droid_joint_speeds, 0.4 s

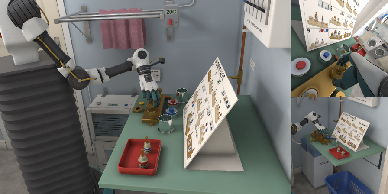R joints 22 4 76 -34 -100 91, 463 -364 61, 1 0 -100, -13 -99 0, 43, tips 16 17 125, 25 75 126, 7 75 125, -10 43 56, -22 42 51. Torso joints 448. Base. Camera 10 -1321 592, 36 83 -43, 90 -42 -7

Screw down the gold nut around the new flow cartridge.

[0.34, 0.02, -0.50, 0.21, -0.43, 0.93, 0.70, 0.003, 0.002, -0.002, 0.000, 0.000, 0.000, 0.000, 0.000, 0.000, 0.000, 0.000, 0.000, 0.000, 0.000, 0.000, 0.000, 0.000, 0.000, 0.000]
